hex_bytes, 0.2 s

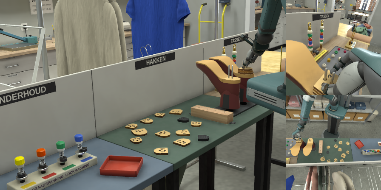R 506 424 1949, -43 85 31, 57 -1 82, 16, tips 17 25 124, 16 70 125, 6 43 72. Base. Camera 1440, -1 28 96, 100 4 0

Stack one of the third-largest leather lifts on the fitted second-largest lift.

8597FD7688008008008BC7FE70A8078018F380880080181C800800800
